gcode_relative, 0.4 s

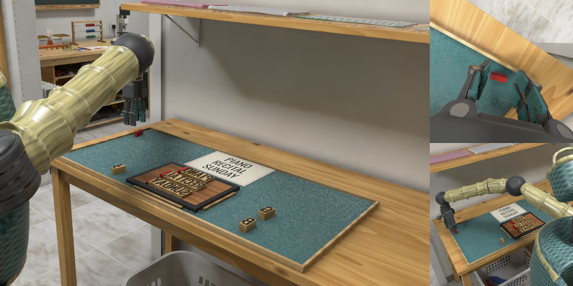R 799 369 74, 0 -1 -100, 95 31 0, 50. Camera -206 -1054 601, 67 66 -34, 71 -70 4

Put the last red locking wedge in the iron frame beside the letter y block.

G91 G1 X-2.3 Y1.0 Z-14.1 A0.5 B0.2 C0.5 S50.1
